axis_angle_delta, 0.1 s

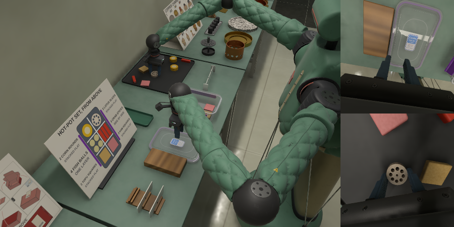R 893 -243 839, 0 0 -100, 99 -14 0, 46. L 603 333 962, 0 -1 -100, -14 -99 1, 31. Base. Camera 408 1195 1863, 19 -72 -67, -97 -26 0

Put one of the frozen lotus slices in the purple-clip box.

right position: 0.0 0.1 1.7; rotation: 0.42 -0.91 0.09 0.1; gripper: 4.4
left position: 0.0 0.0 0.0
base: 0.0 0.0 0.0
